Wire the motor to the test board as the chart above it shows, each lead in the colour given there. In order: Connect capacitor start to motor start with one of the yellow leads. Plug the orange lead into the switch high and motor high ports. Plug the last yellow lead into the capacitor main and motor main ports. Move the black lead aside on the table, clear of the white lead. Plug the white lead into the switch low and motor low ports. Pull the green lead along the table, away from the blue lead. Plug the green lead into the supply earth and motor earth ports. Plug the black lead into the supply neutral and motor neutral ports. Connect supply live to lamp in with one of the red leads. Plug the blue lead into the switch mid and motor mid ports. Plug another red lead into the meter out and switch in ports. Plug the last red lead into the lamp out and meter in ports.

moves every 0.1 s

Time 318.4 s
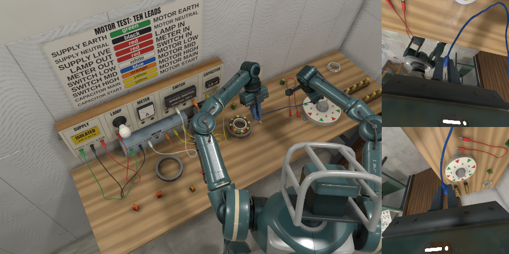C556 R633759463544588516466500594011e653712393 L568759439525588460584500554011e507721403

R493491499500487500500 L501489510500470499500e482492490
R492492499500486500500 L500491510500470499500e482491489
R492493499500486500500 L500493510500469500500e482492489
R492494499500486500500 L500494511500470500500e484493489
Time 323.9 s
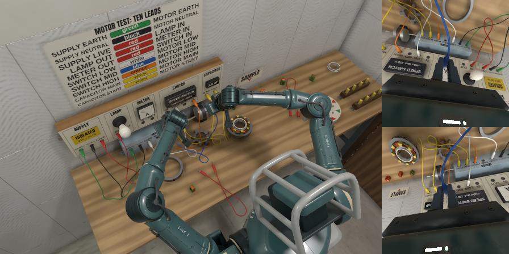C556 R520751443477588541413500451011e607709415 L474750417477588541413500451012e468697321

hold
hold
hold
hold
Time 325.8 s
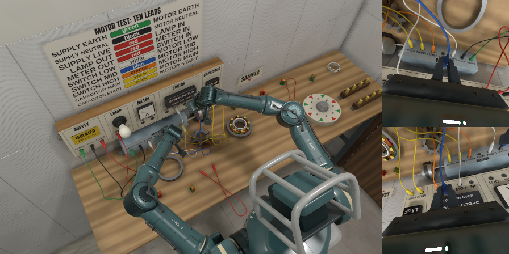C556 R500760453477588541412499452011e587718412 L468786425477589540414501450012e462715332

R488524517 L492547520e500531521
R490528517500499501500 L491547520e500537521
R490530515 L489545520
R492525512 L490537517
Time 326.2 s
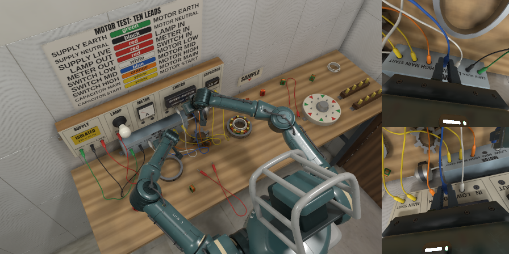C556 R496773459476588540413499451011e581726412 L464806433477589540414501450012e462729341

R495518508 L493525512
R498509504 L497512506
hold
hold
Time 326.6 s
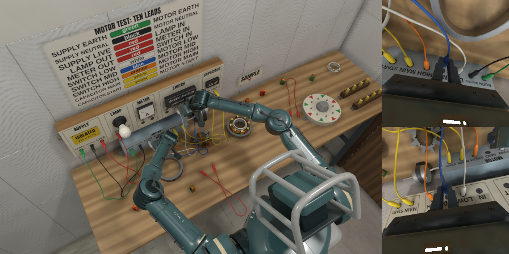C556 R495776461476588541413499451011e579729412 L463811435477589541414501450012e464735344

hold
L499500500
hold
hold
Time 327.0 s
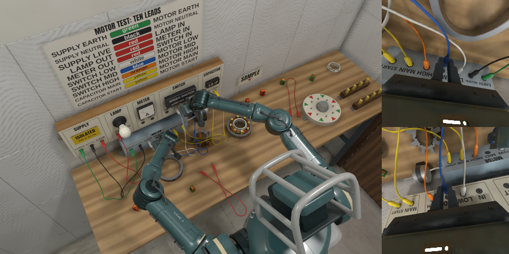C556 R495776461476588541413499451011e579729412 L463811435477589541414501450012e464735344

hold
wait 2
R500500501 L500500501
R499500503 L499500503
R499501504500501500500 L498500504
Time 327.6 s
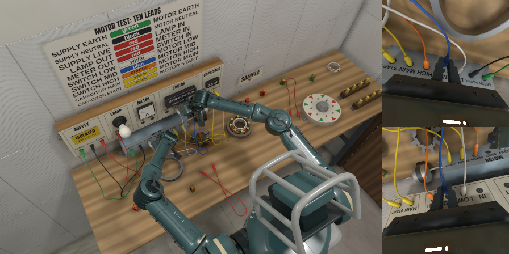C556 R495776462476588541413499451011e578730412 L463811436477588541414501450012e464735344

R499501505 L498500504
R498501505 L497500505
R497500505 L497500505
R497500504 L497500505
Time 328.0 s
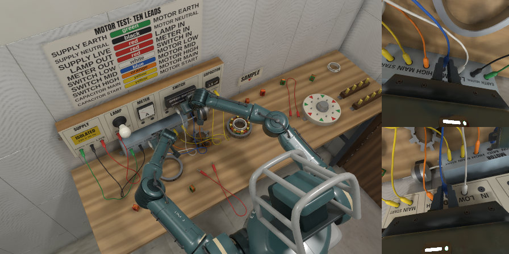C556 R495776463476588541412499452011e576731410 L462811438477589540414501450012e465736345

R498500504 L498500505501500501500
R498500505 L498500505
R497500505 L497500504
R497500506 L497500505
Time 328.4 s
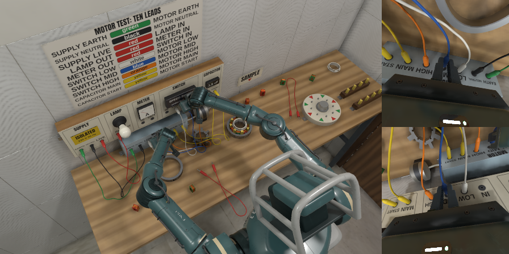C556 R494776465477588541412499452011e573732408 L461811440477588541414500450012e466737347

R496500507501500500500 L496500506
R495499508 L496500507
R496499507 L496500506
R495499508 L496500507
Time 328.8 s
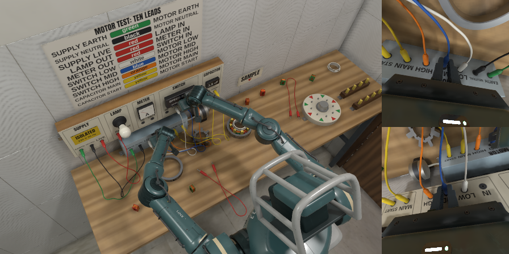C556 R493776467478589540412500452011e568735405 L460811441477589540414500450012e467739348

R494499509 L495500509
R499502501500500500500 L499502501500500500500
R500502501499500499500 L500501501
hold
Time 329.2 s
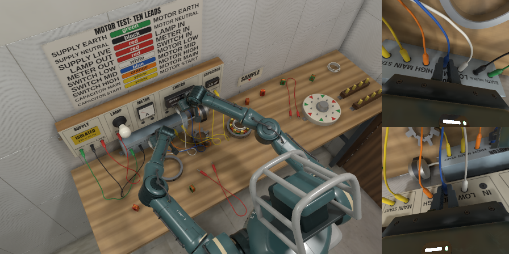C556 R493776467477588541412500452011e569734405 L460811441477589540414500449012e467739348

hold
L499501501501500500500
hold
hold
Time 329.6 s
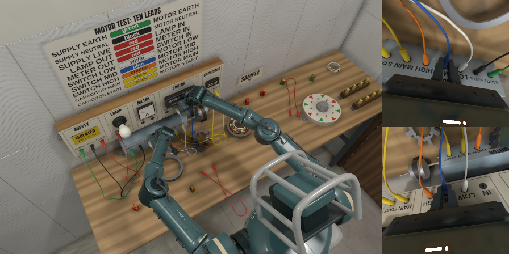C556 R493776467477588541412500452011e568735405 L460811441476588540414500449012e467739348

R500502500 L500500501
R500502499 L500500500
hold
R500502499
L500500500
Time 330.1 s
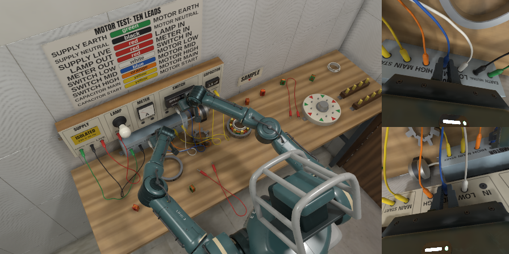C556 R493776467477588541412500452011e569734406 L460811441477588540414500449012e466739348

hold
hold
R499501501 L499500502
R498501503 L498500503
R497501504 L497500505
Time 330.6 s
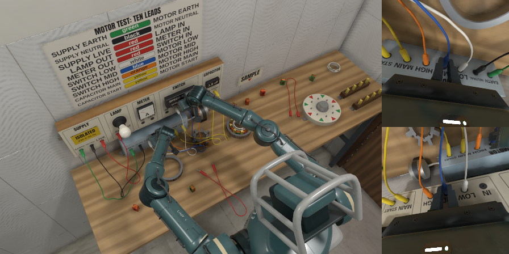C556 R493777467477588541412500452011e567735404 L460811441477589540414500449012e467739348

R498502501500500500500 L499502501500500500500
R499502501 L499501501
R498505501497500497500 L499502502501501500500 B500500500
R497505501
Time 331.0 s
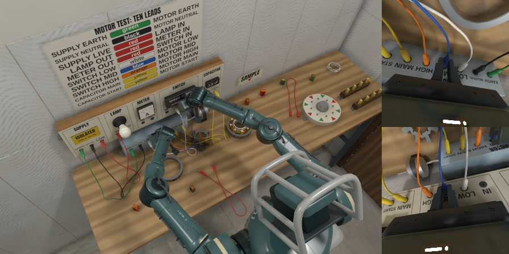C556 R492776468475586544412499452011e570735406 L460811441476588540414500449012e467739348

hold
hold
R499505500 L500502502
R500505499 L500502501
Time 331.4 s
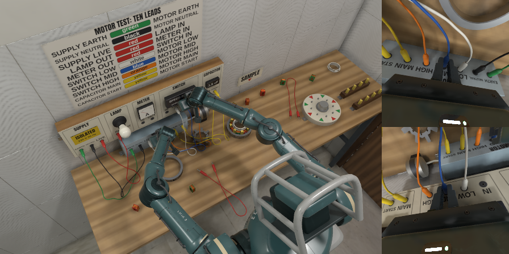C556 R492776468475586544412498452011e569735406 L460811441476588540414500449012e467739348

hold
hold
hold
L500502501500500499510
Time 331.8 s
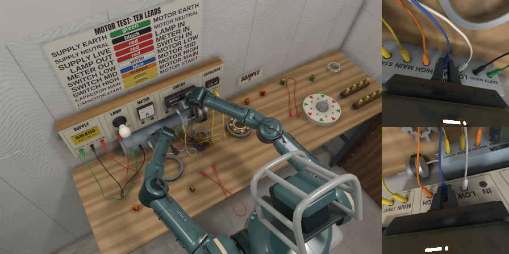C556 R492776468475586544412499452011e570735406 L460811441476588540414500449012e467739348

L500502501500500499508
hold
hold
hold
L498502501
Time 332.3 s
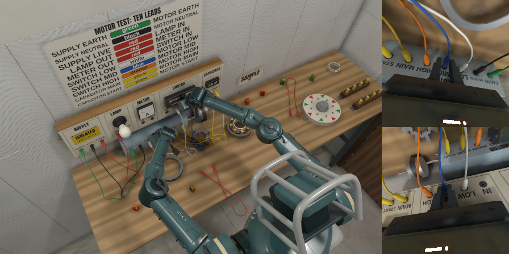C556 R492776468475586544412499452011e570735406 L460811441477588541414501449020e467739347

L498502501501500501500
L498502501504500502500
L498501501506500503500
L498501500507500504500
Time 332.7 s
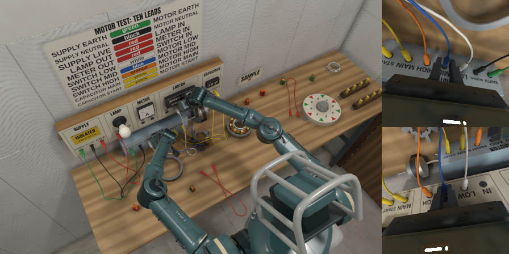C556 R492776468475586544412499452011e570735406 L460811441474585545414501449020e465738346

L499502500506501503500
hold
hold
hold
hold
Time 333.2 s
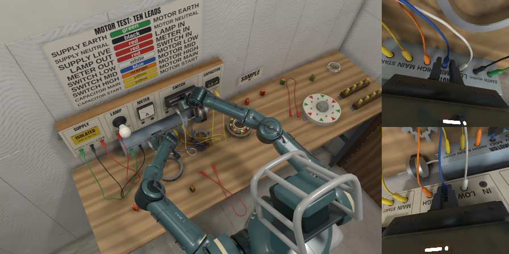C556 R492776468475586544412499452011e570735406 L460811441472582550413501450020e464737345

hold
L498503502
L497504503
hold
hold
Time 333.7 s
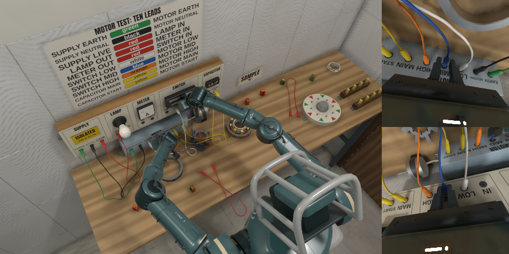C556 R492776468475586544412499452011e570735406 L460811441472582550413501450020e464737345

L499502501500500499480
hold
hold
hold
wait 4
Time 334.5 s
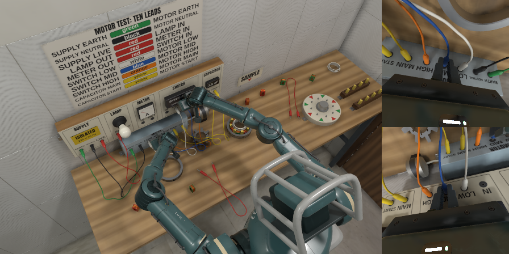C556 R492776468475586544412499452011e570735406 L460811441472582550413501450012e464738345

hold
hold
L500502501
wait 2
L500503502
L499503503
L498503505
L497503507
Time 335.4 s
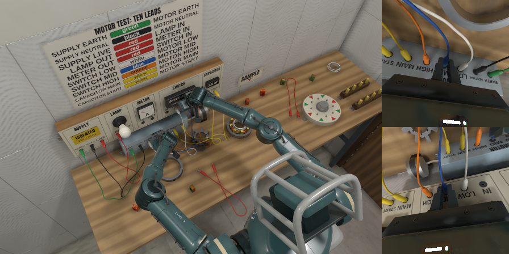C556 R492776468475586544412499452011e570735406 L460811441472582550414501450012e464738345

L496503509500500500500
L495503510
R498503502500500500500 L499503502500500500500
hold
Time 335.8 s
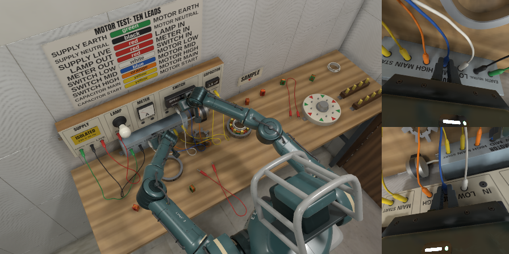C556 R492776468475586544412499452011e570734406 L460811442472583549414501449012e465738346

hold
hold
hold
hold
L500503502501501500500
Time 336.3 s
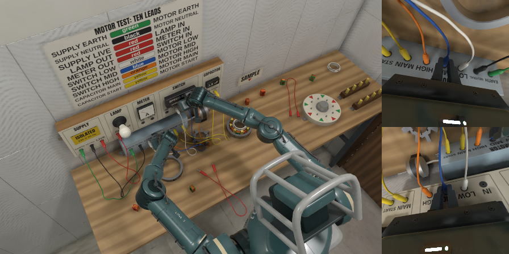C556 R492776468475586544412499452011e571734407 L460811442472583549414501449012e465738346

hold
L501503501
hold
hold
L499501501500500500500
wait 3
L500501501500500500510
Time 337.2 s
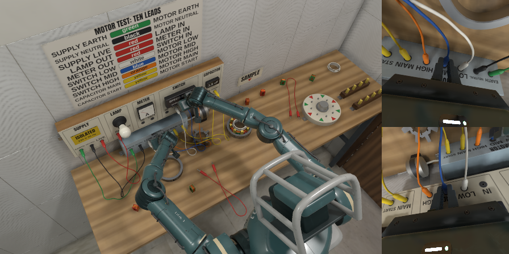C556 R492776468475586544412499452011e571734407 L459811442472582550414501450012e465738345

L500501501500500500508
hold
hold
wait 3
L499502499
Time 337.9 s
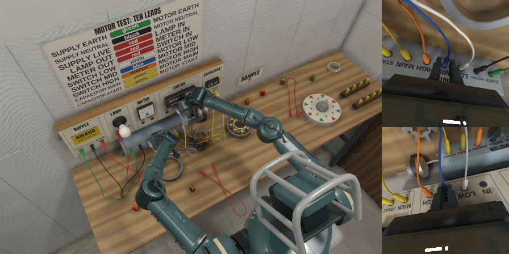C556 R492776468475586544412499452011e571734407 L460811442472582550414501450020e465738345

L501502497500500499500
hold
hold
hold
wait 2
